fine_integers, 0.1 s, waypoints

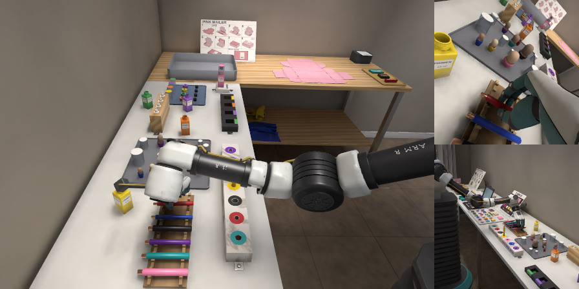R 587 -421 44, 0 -9 -100, -1 -100 9, 8, tips 15 34 124, 24 57 126, 6 58 125, -10 40 61, -21 40 55. Base. Camera 479 109 620, -3 -82 -57, -100 1 3
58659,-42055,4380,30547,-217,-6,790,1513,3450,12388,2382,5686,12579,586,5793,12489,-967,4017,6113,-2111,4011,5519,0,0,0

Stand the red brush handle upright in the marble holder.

58659,-42055,6380,30519,-36,46,0,1593,4301,12150,2310,5088,12335,562,5429,12334,-971,4023,5942,-2104,4063,5344,1,11,0
